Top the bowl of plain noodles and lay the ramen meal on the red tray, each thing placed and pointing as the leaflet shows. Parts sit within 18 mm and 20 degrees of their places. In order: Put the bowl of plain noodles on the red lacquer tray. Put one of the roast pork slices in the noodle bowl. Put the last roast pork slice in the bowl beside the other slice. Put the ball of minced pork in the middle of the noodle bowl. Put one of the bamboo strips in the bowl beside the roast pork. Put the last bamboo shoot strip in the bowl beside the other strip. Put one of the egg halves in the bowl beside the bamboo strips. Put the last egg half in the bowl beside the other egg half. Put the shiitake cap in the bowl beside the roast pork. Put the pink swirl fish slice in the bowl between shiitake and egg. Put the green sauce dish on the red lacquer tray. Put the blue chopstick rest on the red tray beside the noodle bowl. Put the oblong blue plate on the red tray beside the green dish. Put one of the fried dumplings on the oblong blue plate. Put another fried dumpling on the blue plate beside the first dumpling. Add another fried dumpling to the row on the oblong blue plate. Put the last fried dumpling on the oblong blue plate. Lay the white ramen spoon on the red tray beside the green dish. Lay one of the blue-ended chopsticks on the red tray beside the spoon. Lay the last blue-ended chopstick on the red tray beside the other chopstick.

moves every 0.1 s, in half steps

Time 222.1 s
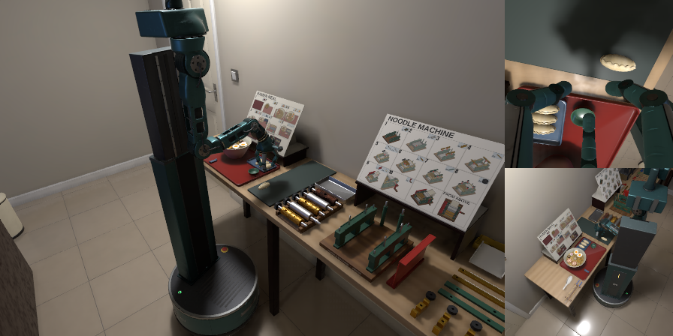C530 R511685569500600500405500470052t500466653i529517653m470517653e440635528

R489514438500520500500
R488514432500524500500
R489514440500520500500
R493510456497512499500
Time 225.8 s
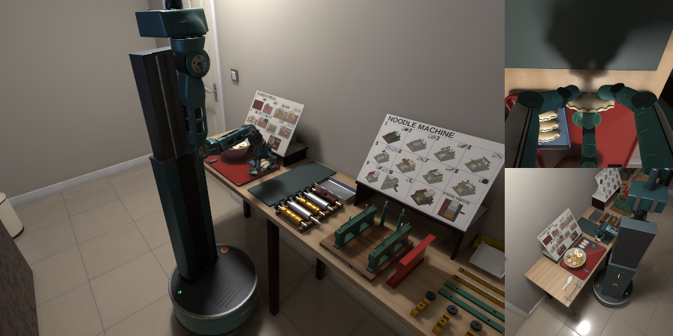C530 R505694577494599508401495487032t500477652i520512652m478513652e439634527

R486502598515500512500
R486502598514500510500
R488502598514500510500
R488502598515500512500
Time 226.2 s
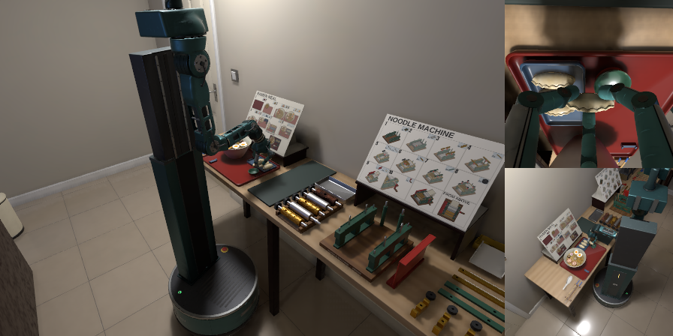C530 R502695598487597518402489487032t500477652i520512652m478513652e448635535

R488502598514500510500
R488504598513500508500
R487510594511500507500
R490520578508500506500
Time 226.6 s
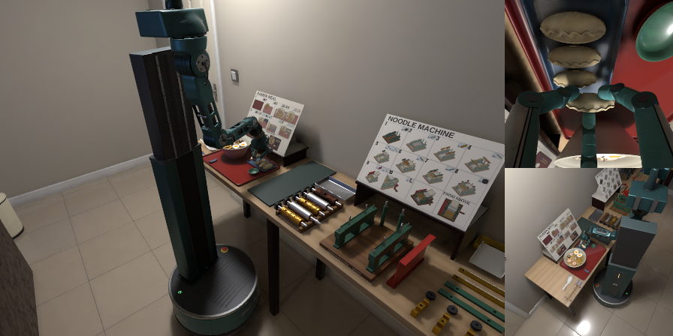C530 R499697619481595526402484485032t500477652i520512652m478513652e455633546

R493530558
R496532531503500501500
R499528509t500502499i498500499m503497499
R499516498t500501500i499500500m501499500
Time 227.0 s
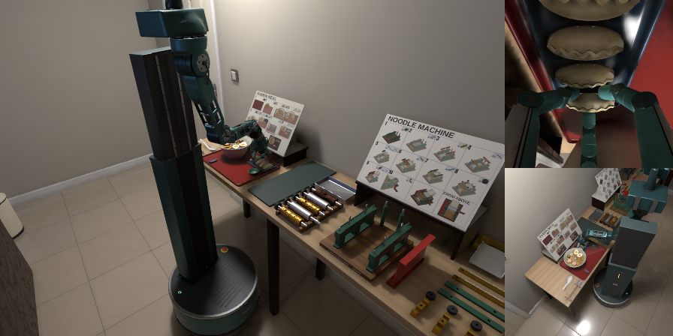C530 R499703625479594527403483485032t500477652i520512652m478513652e458631553

Rt500499500i501500500m499500500
Rt500498500i501501500m499501500
Rt500498500i502501500m498501500
Rt500497500i503502500m498501500
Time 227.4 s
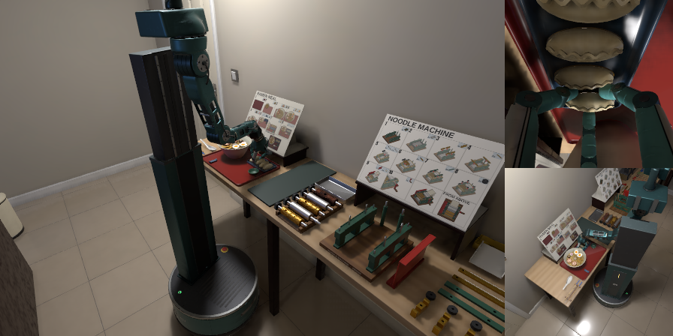C530 R499703625480594527403483485036t500474652i521512652m476514652e458631553

Rt500497500i503502500m497501500
Rt500497500i503502500m499501500
hold
hold
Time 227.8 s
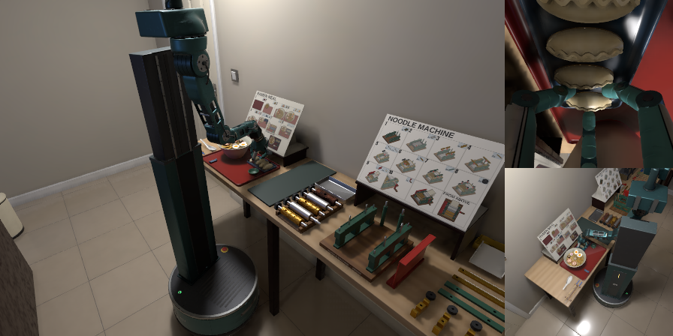C530 R499703625480594527403483485041t500471652i525514652m474515652e458631553

Rt500499500
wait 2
R506478494t500499500i501501500
R517454488500502500500t500497500i503502500m498501500
R532436478500510500500t500491500i508505500m493504500
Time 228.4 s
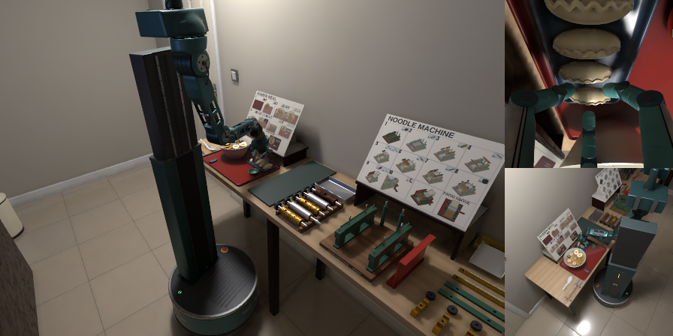C530 R500698624480594527402483486044t500470652i526515652m474515652e458631551

R547426471500518500500t500488500i511506500m490506500
R553420470500524500500m491505500
R554420472500524500500
R553422475498520501500
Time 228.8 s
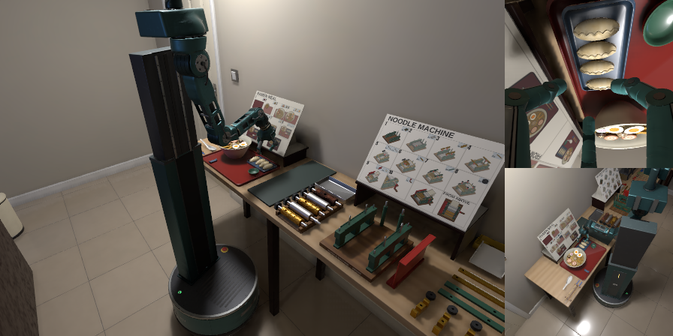C530 R511682618485594531401484501067t500458652i536521652m464521652e460631550

R550426474498514501500
R541438479
R530454483
R516474492
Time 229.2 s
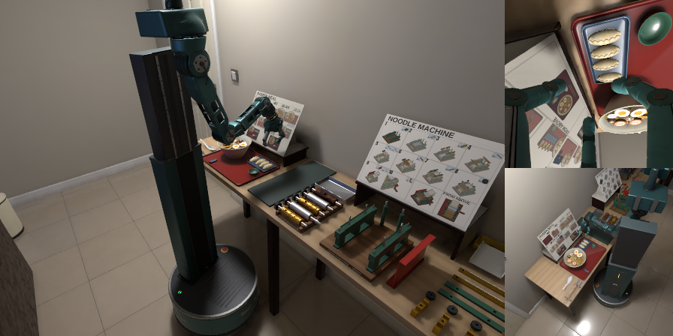C530 R520668613486594531402483507068t500458652i537521652m464521652e465630552

hold
hold
hold
hold
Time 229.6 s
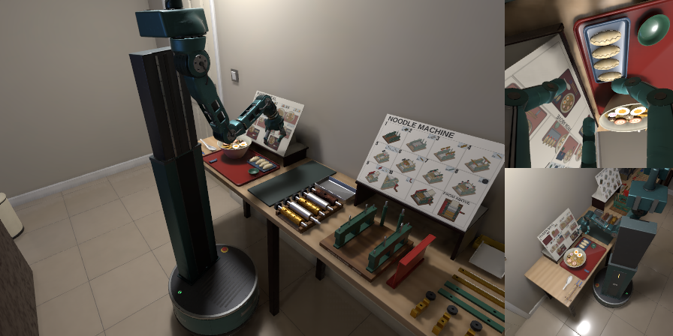C530 R521667613486594531402483507068t500458652i537521652m464521652e466629552

B495500502
B486500504
B475500508
B465500511
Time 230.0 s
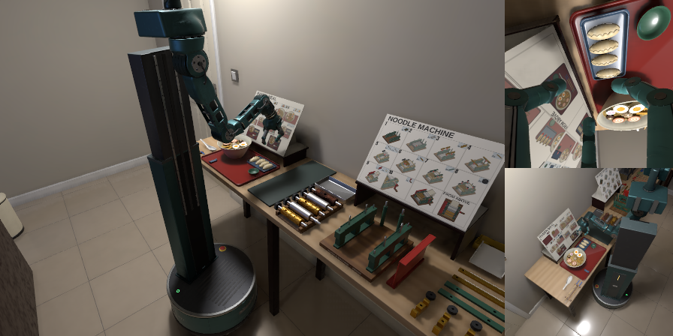C530 R516667616486594531402483506068t500458652i537521652m464521652e461629556

B457499514
B449499517
B442499518
B437499518
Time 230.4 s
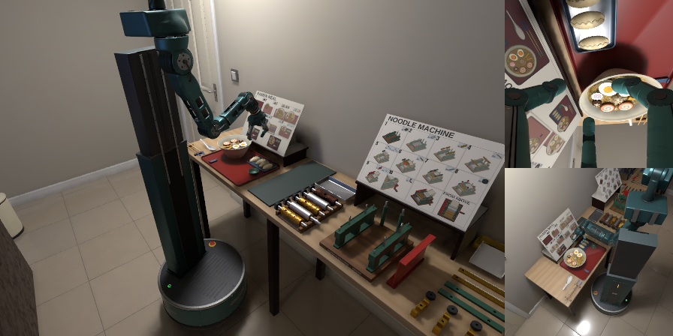C530 R495667633484594530401483501068t500458652i537521652m464521652e443629570

B434499521
B432499522
B431499522
B432499522
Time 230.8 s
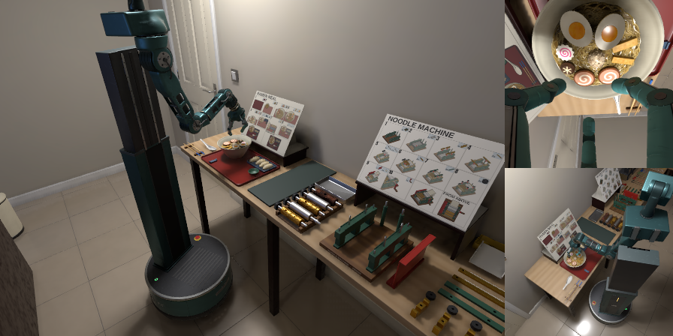C530 R465667654483594529402483495068t500458652i537521652m464521652e418629587

B435499522
B440499520
B445499517
R503500497 B452499515
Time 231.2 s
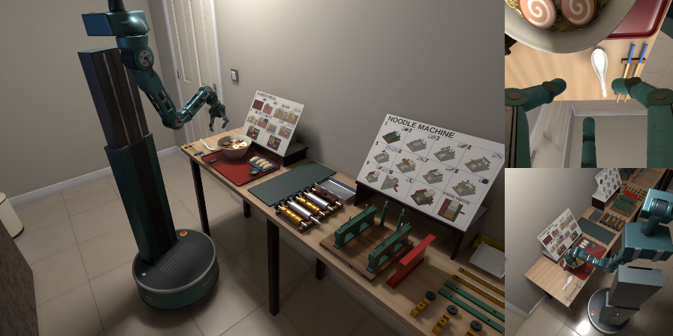C530 R436667671481594528402484489068t500458652i537521652m464521652e394629601

B461499512
B471499509
B480500505
B490500502
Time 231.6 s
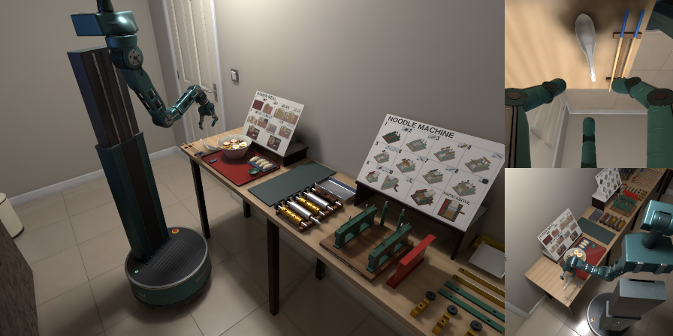C530 R422667679481594527402484486068t500458652i537521652m464521652e381629608

hold
hold
hold
hold
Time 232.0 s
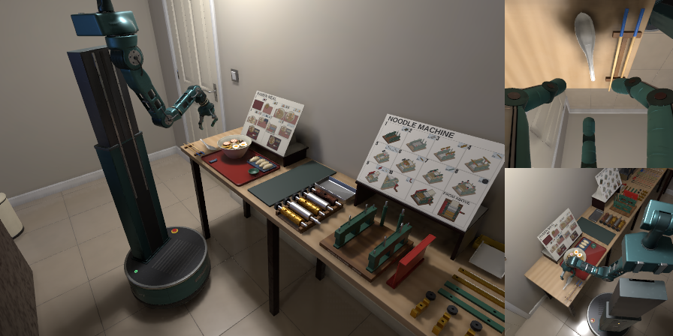C530 R421667679480594527402483486068t500458652i537521652m464521652e380629608

hold
R504516499495506498500
R511538494489512493500
R519558493479522488500
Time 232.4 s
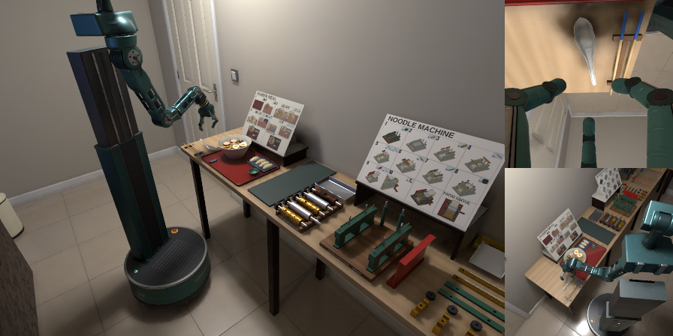C530 R422670679482595525402484490068t500458652i537521652m463521652e380629609

R523572492471530483500
R523570494471532483500
R519562493474528486500
R515550495480520490500
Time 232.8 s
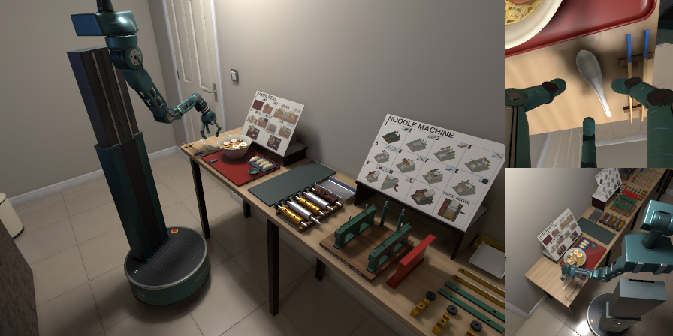C530 R427686676497600506401496515068t500458652i537521652m463521652e381626617

R511536494487512494500
R507518495494506496500
R503506497497502499500
hold
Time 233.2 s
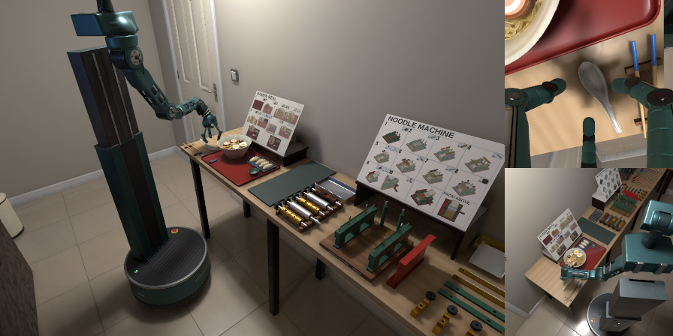C530 R429691675500600500402500521068t500458652i537521652m463521652e382624621

R498500501
R498504501
R496526501500502500500
R496548501500504500500
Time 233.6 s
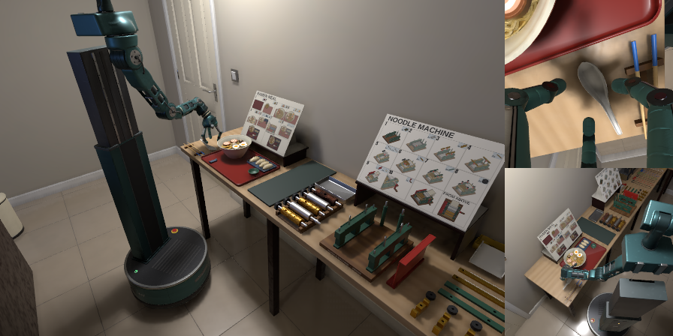C530 R429693675500600500402500521068t500458652i537521652m463521652e383623621

R496556501500504500500
R498554501
R500542500
R500528500
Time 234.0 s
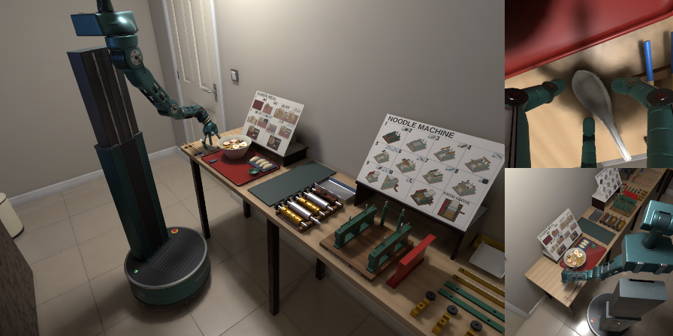C530 R428704676500600499403500523068t500458652i537521652m463521652e384621626

hold
R500502500
R500500500
Rt500502500i498499500m502499500
Rt500504500i496498500m504498500
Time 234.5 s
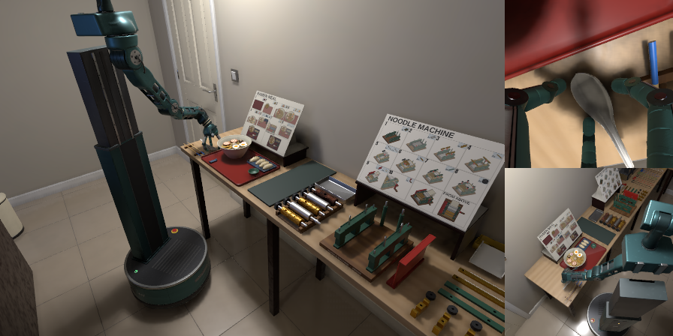C530 R428706676500600500403500523068t500458652i537521652m463521652e385620626

Rt500504500
Rt500504500i496498500m504498500
Rt500504500i496498500m504498500
Rt500504500i496498500m504498500
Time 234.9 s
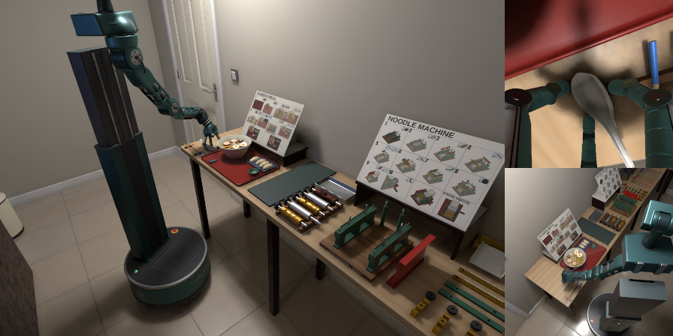C530 R428706676500600500403500523057t500463652i532518652m468518652e385620626

Rt500504500i496498500m504498500
Rt500504500i496498500m504498500
Rt500504500i499500500m504498500
Rt500501500i499499500m501499500
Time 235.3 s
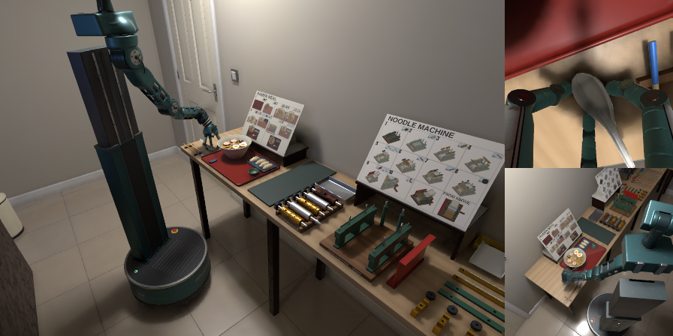C530 R428706676500600500403500523050t500467652i530517652m472516653e385620626

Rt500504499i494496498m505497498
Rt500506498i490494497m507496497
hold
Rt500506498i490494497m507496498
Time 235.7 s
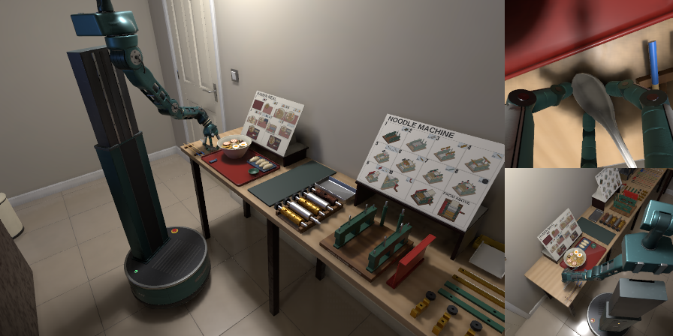C530 R428706676500600499403500523047t500468652i529517652m474515651e385620626

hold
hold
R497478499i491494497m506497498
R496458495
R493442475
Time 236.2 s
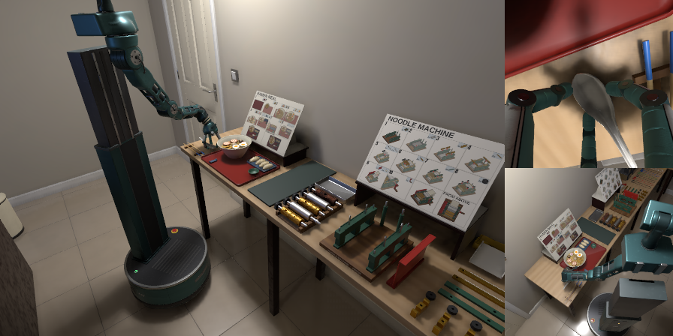C530 R428703676500600500403500523047t500468652i529517652m474515652e383622623

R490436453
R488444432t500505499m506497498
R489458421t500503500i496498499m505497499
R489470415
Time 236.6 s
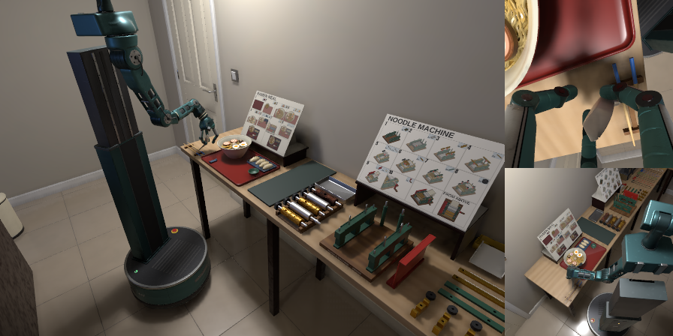C530 R426690663500600500403500523034t500475650i522513650m479512650e377630608

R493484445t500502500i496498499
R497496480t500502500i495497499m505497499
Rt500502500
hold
